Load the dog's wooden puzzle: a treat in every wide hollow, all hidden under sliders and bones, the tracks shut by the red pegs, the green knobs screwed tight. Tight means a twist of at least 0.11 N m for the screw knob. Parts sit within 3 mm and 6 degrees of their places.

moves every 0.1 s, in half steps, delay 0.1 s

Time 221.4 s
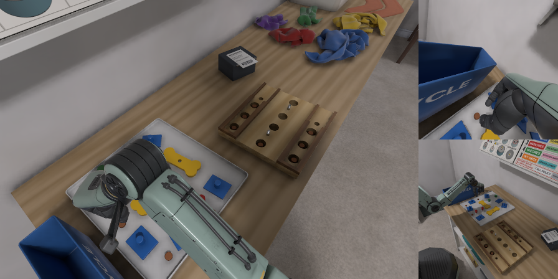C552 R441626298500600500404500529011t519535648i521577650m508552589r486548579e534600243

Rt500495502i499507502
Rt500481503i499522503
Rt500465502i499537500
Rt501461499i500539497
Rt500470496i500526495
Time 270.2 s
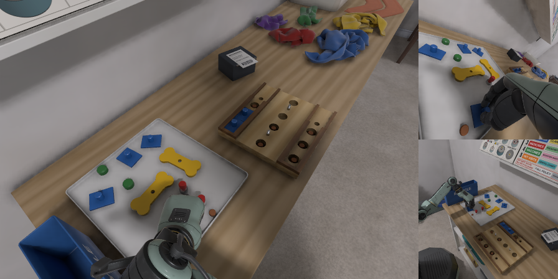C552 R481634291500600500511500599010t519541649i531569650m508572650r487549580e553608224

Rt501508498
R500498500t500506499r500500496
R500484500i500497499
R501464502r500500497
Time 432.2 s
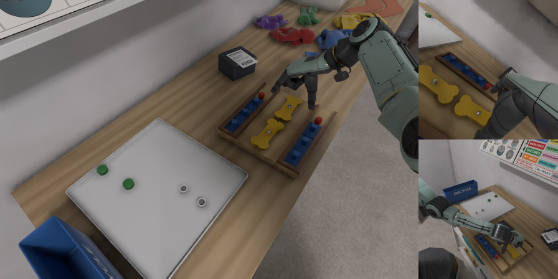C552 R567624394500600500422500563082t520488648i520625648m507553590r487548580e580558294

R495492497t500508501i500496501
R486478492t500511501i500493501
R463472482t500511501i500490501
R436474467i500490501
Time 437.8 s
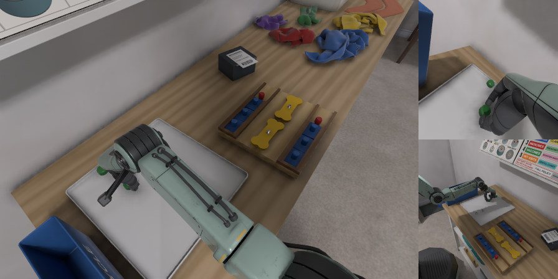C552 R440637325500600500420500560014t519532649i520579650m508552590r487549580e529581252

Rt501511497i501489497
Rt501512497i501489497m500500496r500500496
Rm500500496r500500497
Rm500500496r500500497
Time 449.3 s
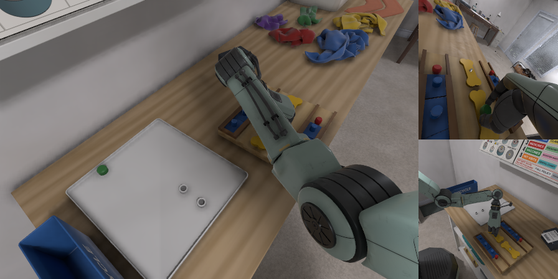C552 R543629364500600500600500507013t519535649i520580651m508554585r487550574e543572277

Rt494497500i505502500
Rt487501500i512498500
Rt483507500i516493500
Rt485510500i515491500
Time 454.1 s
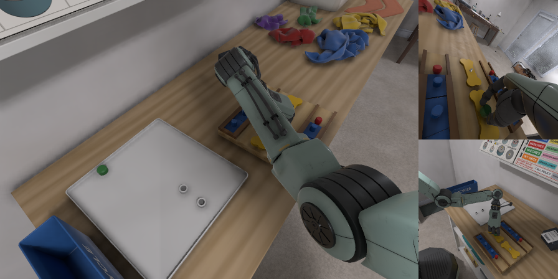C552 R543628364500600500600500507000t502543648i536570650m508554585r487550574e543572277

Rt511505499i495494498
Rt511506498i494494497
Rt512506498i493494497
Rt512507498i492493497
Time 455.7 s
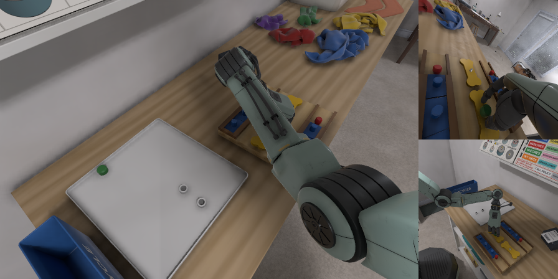C552 R543628364500600500600500507009t501537649i538576651m508554585r487550574e543572277

Rt508512499i494489497
Rt510511499i494489497
Rt510506500i495493499
Rt511505499i495494498
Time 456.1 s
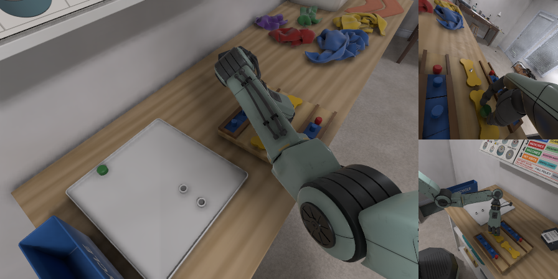C552 R543628364500600500600500507000t502543648i536570650m508554585r487550574e543572278

Rt512505499i494494497
Rt512506498i493494497
Rt512507498i492494497
Rt513508497i492493497
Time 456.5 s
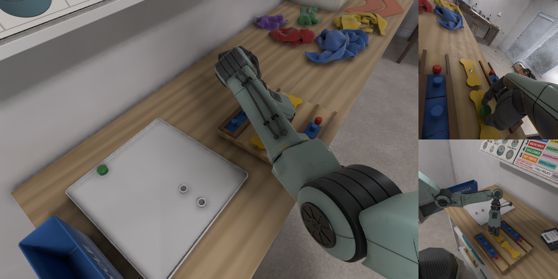C552 R543628364500600500600500507006t508539649i531575651m508554585r487550574e543572277

Rt513509497i493491497
Rt511510497i495490497
Ri497489497
Rt502497500i498502500
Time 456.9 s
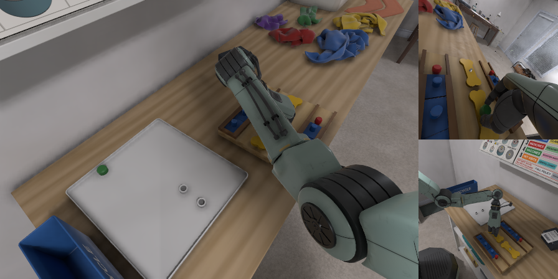C552 R543628364500600500600500507011t518536649i522579651m508554585r487550574e544572277

Rt500495500i499505500
Rt498495500i502504500
Rt492498500i508501500
Rt485504500i514496500
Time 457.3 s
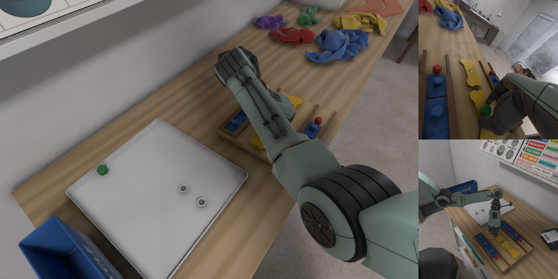C552 R543628364500600500600500507018t518531649i522583651m508554585r487550574e543572277

Rt483509500i516492500
Rt488510499i511491499
Rt498510499i503490499
Rt506511499i496489498
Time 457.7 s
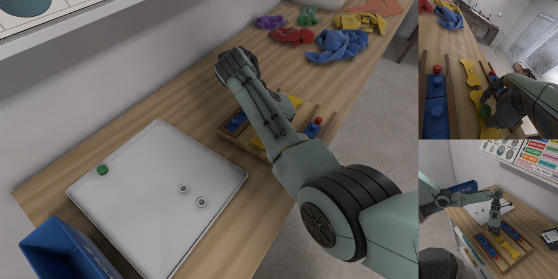C552 R543628364500600500600500507006t500539648i539575650m508554585r487550574e543572277

Rt510511499i494488497
Rt510507500i495493498
Rt510506500i495494498
Rt511505500i494494498
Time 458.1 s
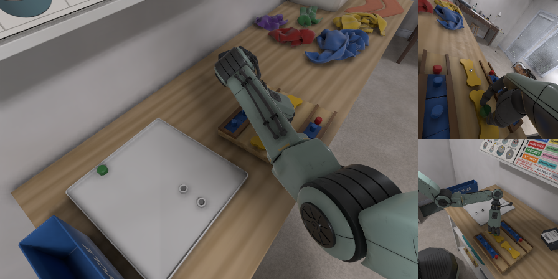C552 R543628364500600500600500507000t503543648i536571650m508554585r487550574e543572278

Rt511506498i493494497
Rt512506498i492494497
Rt513507497i492493496
Rt513509497i493491497
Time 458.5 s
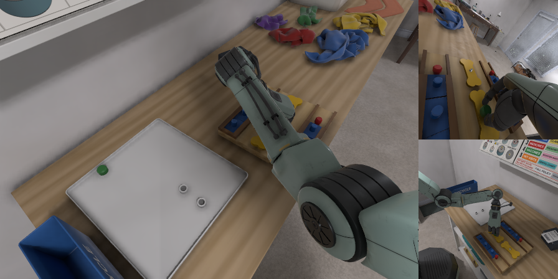C552 R543628364500600500600500507008t509538649i529576651m508554585r487550574e543572278

Rt511510497i494490497
Rt509511497
Rt503498500i497501500
Rt501495500i499503500
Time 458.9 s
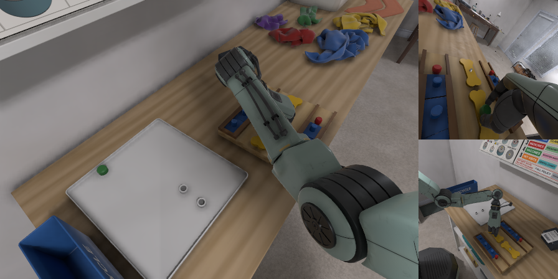C552 R543628364500600500600500507011t519536649i521579651m508554585r487550574e543572277

Ri501504500
Rt495497500i505502500
Rt488502500i512498500
Rt483507500i516493500
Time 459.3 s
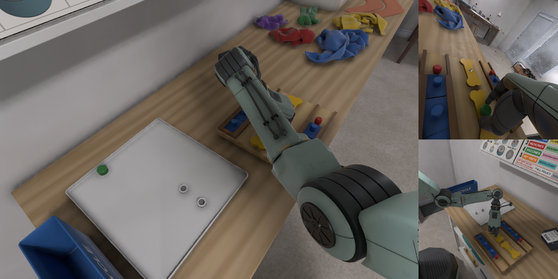C552 R543628364500600500600500507018t516531649i523583651m508554585r487550574e543572277

Rt484509499i514491499
Rt493510499i506491499
Rt503511499i499490498
Rt509512500i494488498
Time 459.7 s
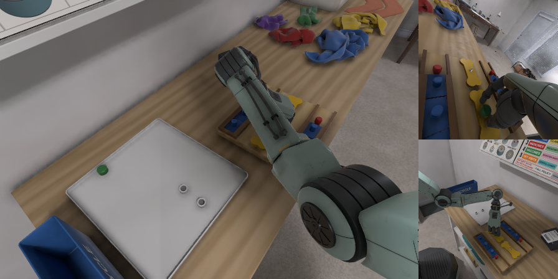C552 R543628364500600500600500507003t500541648i539573650m508554585r487550574e543572277

Rt511507500i495492498
Ri495493498
Rt511505499i495494497
Rt511505499i493494497
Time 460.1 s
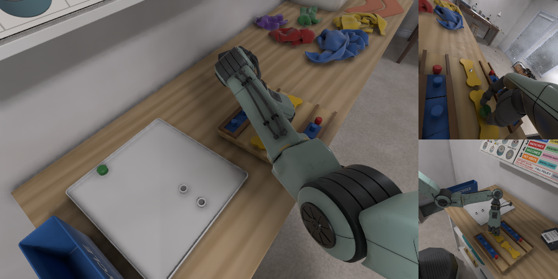C552 R543628364500600500600500507001t504543648i536571650m508554585r487550574e543572278

Rt512506498i492494497
Rt513506498i492493497
Rt513508497i493492497
Rt512509497i494490497
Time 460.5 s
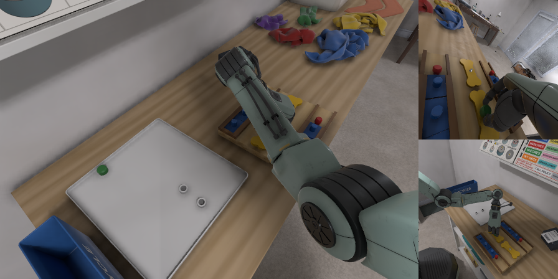C552 R543628364500600500600500507009t511537649i528577651m508554585r487550574e543572278

Rt510510497i495490497
Rt505499500i496500500
Rt502497500i498503500
Rt501495500i500504500
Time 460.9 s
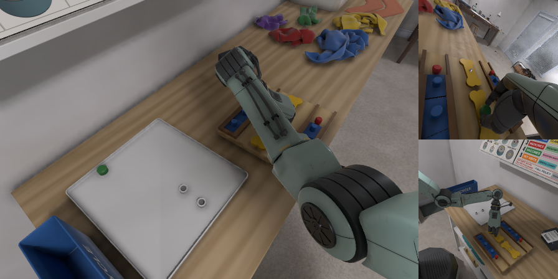C552 R543628364500600500600500507013t518535649i521580651m508554585r487550574e543572277

Rt498496499i503503499
Rt490499500i509500500
Rt484505500i515495500
Rt483509500i516491500
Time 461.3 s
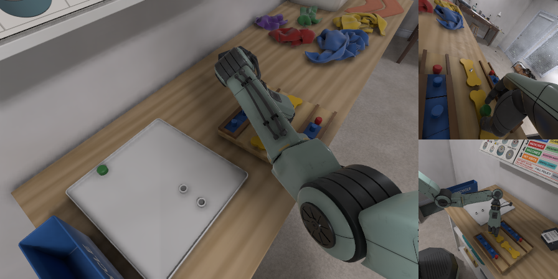C552 R543628364500600500600500507018t513531648i527583651m508554585r487550574e543572277

Rt490510500i510491500
Rt499511500i501490499
Rt507512499i494489497
Rt510512499i493488497
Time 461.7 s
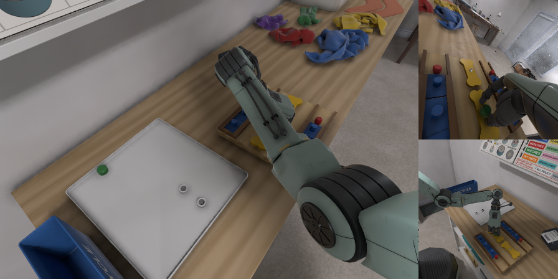C552 R543628364500600500600500507001t501542649i538571650m508554585r487550574e543572277

Rt510506500i495493498
Rt510505500i495494498
Rt511505499i494494497
Rt512506498i493494497
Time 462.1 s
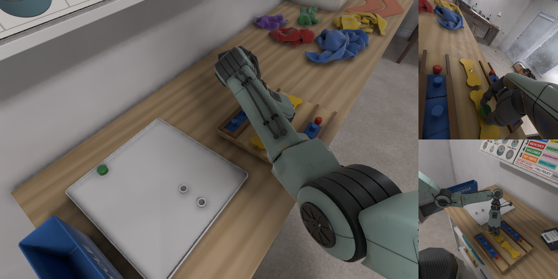C552 R543628364500600500600500507002t504542649i535572651m508554585r487550574e543572278

Rt513507498i493494497
Rt513508497i493493497
Rt513509497i493491497
Rt511510497i494490497
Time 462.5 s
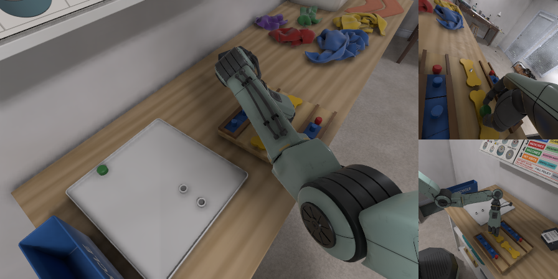C552 R543628364500600500600500507009t512537649i527578651m508554585r487550574e543572277

Rt509511497
Rt503498499i498501499
Rt501495499i499504499
Rt499495500i501504500
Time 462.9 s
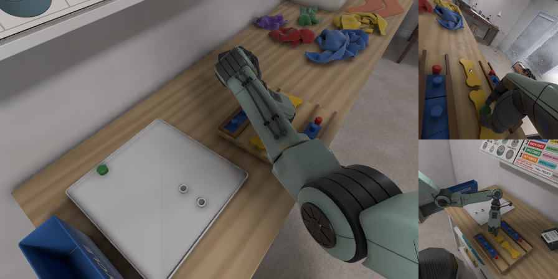C552 R543628364500600500600500507013t519535648i521580651m508554585r487550574e543572277

Rt493497500i506501500
R500500500t486502500i513497500
Rt482508500i516492500
Rt487510500i513491500
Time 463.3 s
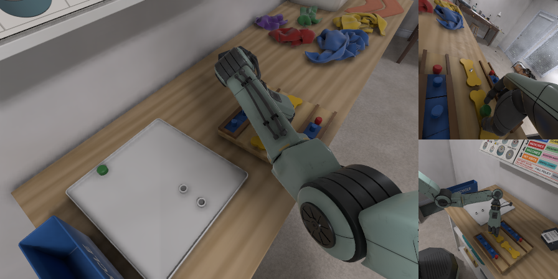C552 R543628364500600500600500507016t509532648i530581650m508554585r487550574e543572278

Rt496510500i505491500
Rt505511499i497490498
Rt509512499i493488497
Rt510507500i494492498
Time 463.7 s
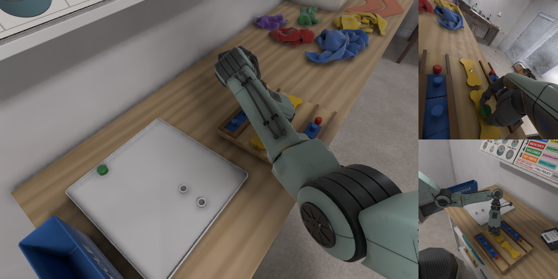C552 R543628364500600500600500507000t502543648i537570650m508554585r487550574e543572278

Rt510506500
Rt511506499i495494497
Rt511506498i494494497
Rt512506498i493494497
